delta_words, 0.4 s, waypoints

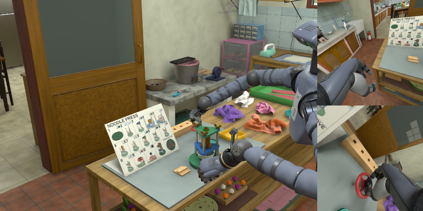R 206 879 1850, 27 93 23, -66 0 75, 10, tips 15 30 124, 15 65 125, 7 45 63, -10 43 56, -22 42 51. L 168 743 1106, 4 91 42, 100 0 -9, 15, tips 15 -26 124, 15 -68 125, 7 -43 74, -10 -40 66, -22 -39 59. Base. Camera 978, -1 37 93, 100 3 0

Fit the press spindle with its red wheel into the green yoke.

R up 25 tipaway 0 close 10t500513496i502487497m500500500r500500500l500500500 L right 0 cw 1 open 1t500500500i500500500m500500500r500500500l500500500 B500500500
